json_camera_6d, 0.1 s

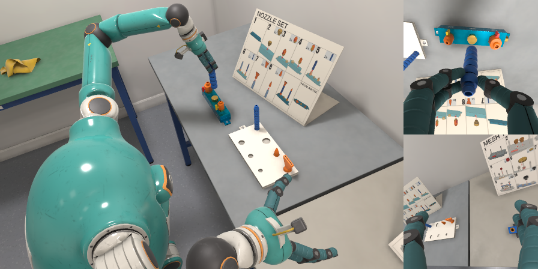R 190 150 594, 75 -12 65, 40 86 -31, 126, tips 0 -75 146, 12 74 147, -12 74 147. L 30 -253 1183, 45 51 73, -37 -63 68, 16, tips 0 17 144, 12 -16 146, -12 -17 146. Base. Camera 885, -14 -68 -72
{"right": {"position": [0.190, 0.150, 0.594], "rotation": [0.526, -0.493, -0.693, 0.402, 0.862, -0.309], "gripper": 0.126, "thumb": [0.000, -0.075, 0.146], "index": [0.012, 0.074, 0.147], "middle": [-0.012, 0.074, 0.147]}, "left": {"position": [0.030, -0.253, 1.183], "rotation": [-0.810, 0.578, 0.097, -0.371, -0.634, 0.678], "gripper": 0.016, "thumb": [0.000, 0.017, 0.144], "index": [0.012, -0.016, 0.146], "middle": [-0.012, -0.017, 0.146]}, "base": [0.000, 0.000, 0.000]}

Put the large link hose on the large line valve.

{"right": {"position": [0.190, 0.150, 0.594], "rotation": [0.526, -0.493, -0.693, 0.401, 0.863, -0.309], "gripper": 0.126, "thumb": [0.000, -0.075, 0.146], "index": [0.012, 0.074, 0.147], "middle": [-0.012, 0.074, 0.147]}, "left": {"position": [0.018, -0.276, 1.213], "rotation": [-0.810, 0.578, 0.097, -0.373, -0.637, 0.675], "gripper": 0.002, "thumb": [0.000, -0.013, 0.128], "index": [0.012, 0.007, 0.135], "middle": [-0.012, 0.007, 0.135]}, "base": [0.000, 0.000, 0.000]}
